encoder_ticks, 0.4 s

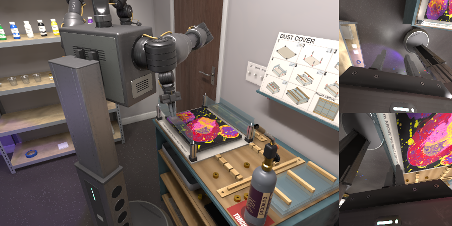R joints 94 -4 -126 114 -67 6 -35, 331 -116 999, -17 -30 -94, 87 -50 0, 4. L joints 142 38 -130 119 -67 32 -54, 451 301 1304, 0 0 -100, -60 -80 0, 50. Torso joints 917. Base. Camera -528 -733 1588, 70 53 -48, 58 -81 -3
3112,2002,611,3350,1290,2111,1645,4,3664,2476,566,3399,1282,2414,1439,50,917,0,0,2048

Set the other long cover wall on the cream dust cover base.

3072,1994,586,3312,1297,2084,1624,0,3664,2476,566,3399,1283,2414,1439,50,917,0,0,2048
